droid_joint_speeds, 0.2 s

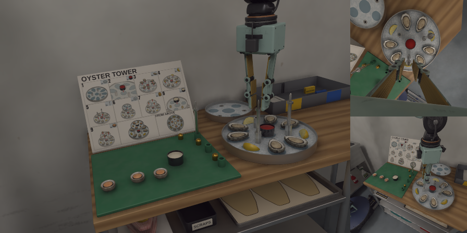R joints -22 53 77 0 50 -8, 897 357 176, 0 0 -100, 50 -86 0, 30. Torso joints 222. Base. Camera 400 -396 505, 25 89 -38, 95 -31 -9

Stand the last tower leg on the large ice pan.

[0.00, -0.08, -0.01, 0.00, 0.09, 0.01, 0.83, 0.000, 0.000, 0.000, 0.00]
